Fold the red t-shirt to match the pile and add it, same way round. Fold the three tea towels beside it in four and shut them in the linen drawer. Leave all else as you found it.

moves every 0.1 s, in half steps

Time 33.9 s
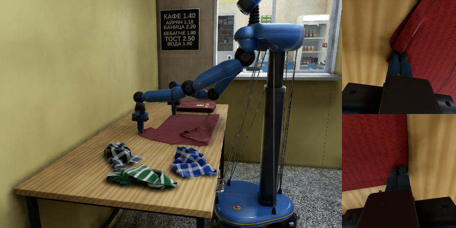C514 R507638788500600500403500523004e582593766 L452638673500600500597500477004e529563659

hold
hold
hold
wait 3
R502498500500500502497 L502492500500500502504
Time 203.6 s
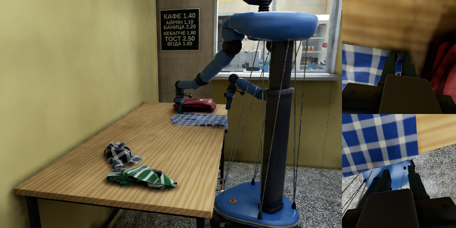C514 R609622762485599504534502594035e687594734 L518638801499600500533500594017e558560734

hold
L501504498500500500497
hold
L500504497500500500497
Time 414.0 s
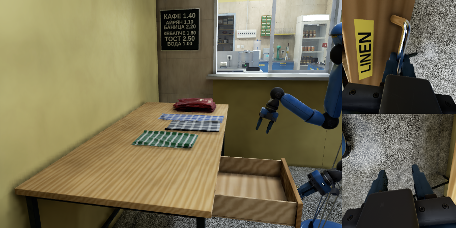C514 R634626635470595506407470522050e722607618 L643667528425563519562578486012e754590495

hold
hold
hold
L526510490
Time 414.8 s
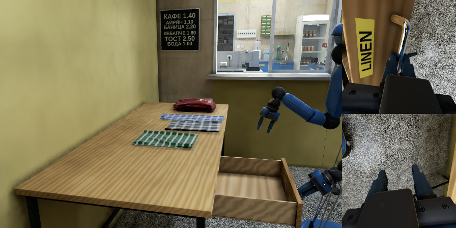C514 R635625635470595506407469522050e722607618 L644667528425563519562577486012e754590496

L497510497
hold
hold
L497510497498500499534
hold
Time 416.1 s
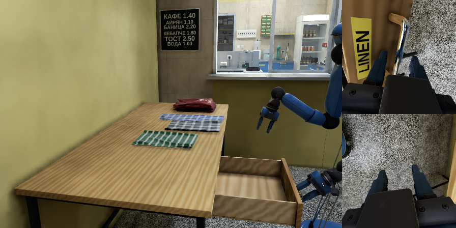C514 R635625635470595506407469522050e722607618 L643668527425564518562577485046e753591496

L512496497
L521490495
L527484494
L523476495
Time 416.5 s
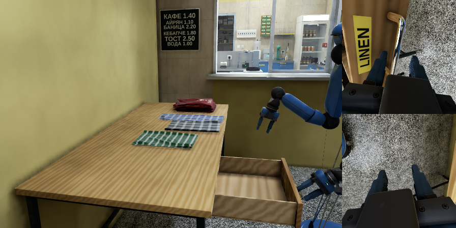C514 R635625635470595506407469522050e722607618 L647666526426564518563577485046e757588494

L516470496
L505460497499500494500
L496450499498500490500
L494438501498502490500
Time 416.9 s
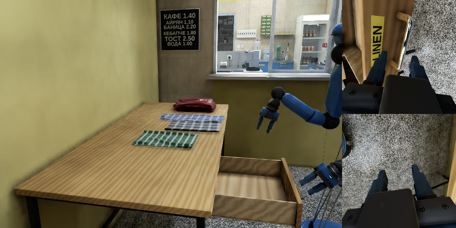C514 R635625635470595506407469522050e722607618 L649657526428567517565574485046e761584494

L492430502498502490500
L486428503497500488500
L477428505497500486500
L459428510496500482500
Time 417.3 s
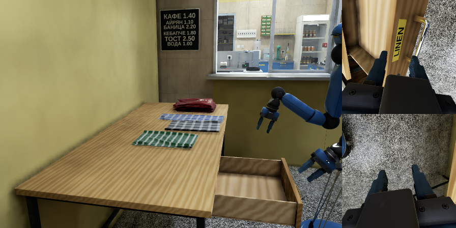C514 R635625635470595506407469522050e722607618 L646641526434574516572568482046e761585496

L444430515495500477500
L435444519494500475500
L431458522494500475500
L425468524494500475500
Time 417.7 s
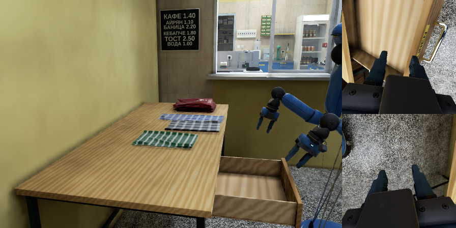C514 R635625635470595506407469522050e722607618 L632629530448585513582553480046e737600502

L422472524494500473500
L420478527494500475500
L422484526495500477500
L439490520498500482500
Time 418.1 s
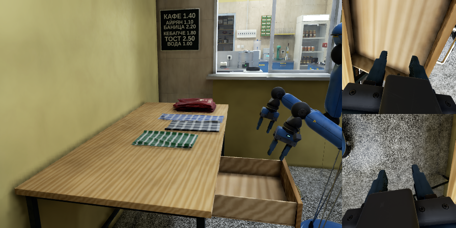C514 R635625635470595506407469522050e722607618 L615624536465593509591536478046e703607512

L462494513499500488500
L483498506
hold
hold
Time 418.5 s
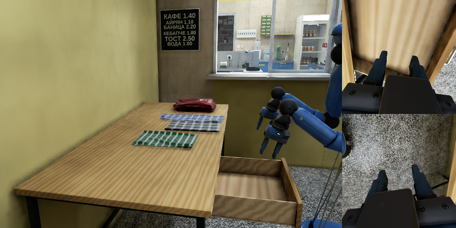C514 R635625635470595506407469522050e722607618 L610623538471595509593531478046e694606514

hold
hold
B504495501
B509485503
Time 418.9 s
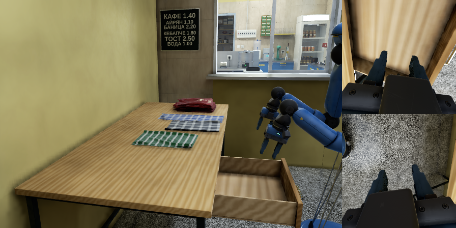C514 R635625635470595506407469522050e722607619 L609623538470595509592531478046e694606515

B515474505
B521465507
B526457509
B530451510
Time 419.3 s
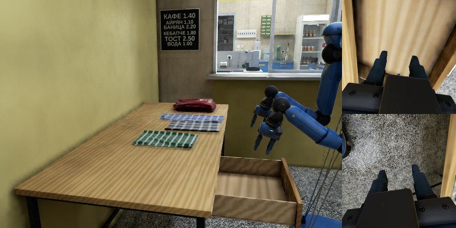C514 R628625649470595505407469520050e715607634 L605623552470595508593531480046e690606530

B532448510
B532447511
B532447511
B531449511
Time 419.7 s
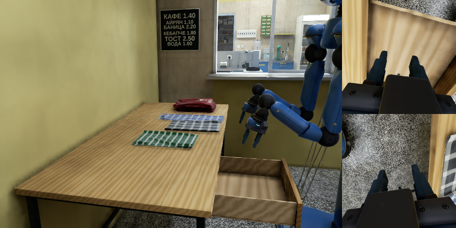C514 R616626672470595504406469517050e704607660 L596623574470595507594531483046e682606555

B528453509
B524459508
B520467507
B514477505
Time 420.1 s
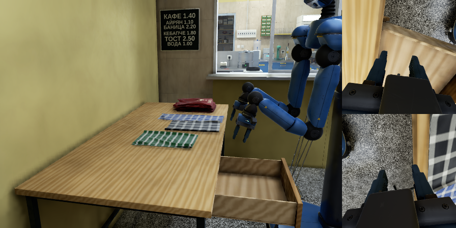C514 R606626690470595503406470514050e695607680 L589623592470595506594531485046e675606574

B508488503
hold
B503500500
B507499501
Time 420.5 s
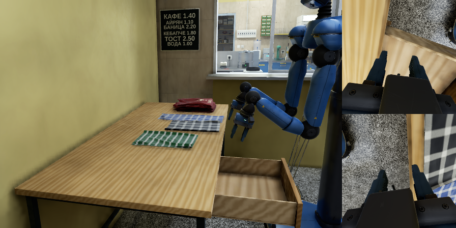C514 R604625692469595503406469514050e693607683 L588623594470595506594531486046e674606577

B514497502
B519496503
B523495504
B526495504
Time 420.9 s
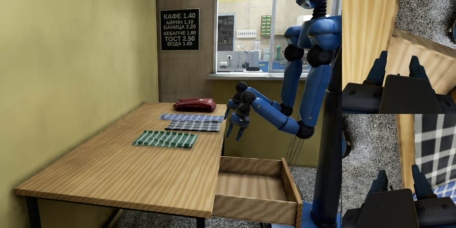C514 R596626694469595503406469513050e685607685 L581623595470595506594531487046e667606580

B530495505
B533495506
B535494506
B537493506
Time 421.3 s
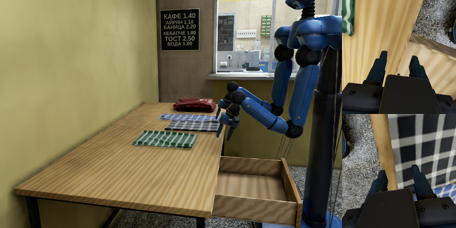C514 R582625696469595503406469511050e670607689 L567623597469595505594531488046e654606583

B538493506
B539493507
B540494507
B540494507
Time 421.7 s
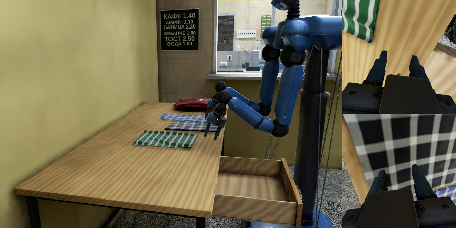C514 R563625699469595502405469510050e652607694 L551623600469595505595531490046e638606588

B539494506
B537493506
B535494506
B533494506
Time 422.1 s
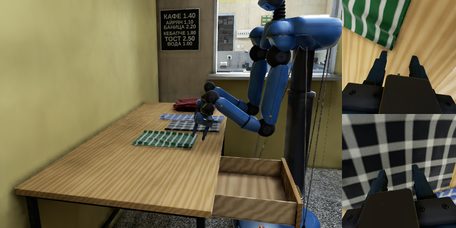C514 R546626701469595501405469508050e634607698 L535623602469595504595531492046e623606591

B530495505
B526496504
B522496504
B518497503
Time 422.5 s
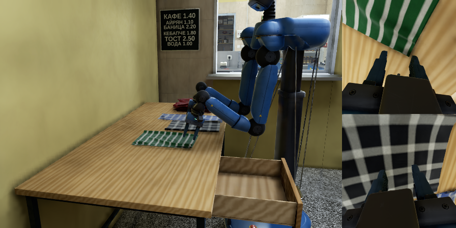C514 R533626703470595501405470506050e622607701 L524623603469595504595531493046e612606594

B514498502
B509498501
B504499501
hold
